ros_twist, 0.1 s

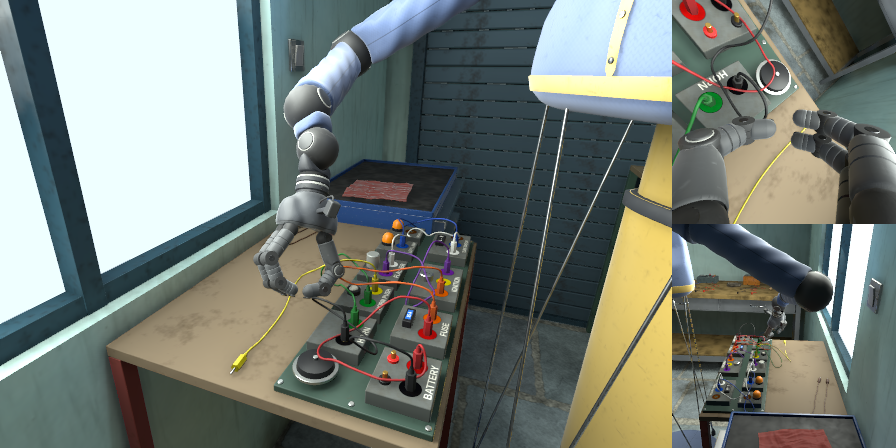R 602 -6 100, 17 53 -83, 89 29 36, 18, tips 0 -21 159, 15 19 160, -15 20 160. Base. Camera 600 580 453, -10 -93 -36, -99 10 1

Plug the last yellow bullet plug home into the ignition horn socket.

twist: {linear: {x: 0.170, y: 0.095, z: -0.097}, angular: {x: 0.55, y: 0.37, z: -0.95}}
gripper: {position: 0.018}
thumb: {thumb_x: 0.000, thumb_y: 0.000, thumb_z: 0.000}
index: {index_x: 0.000, index_y: 0.000, index_z: 0.000}
middle: {middle_x: 0.000, middle_y: 0.000, middle_z: 0.000}
cmd_vel: {linear: {x: 0.000, y: 0.000}, angular: {z: 0.00}}
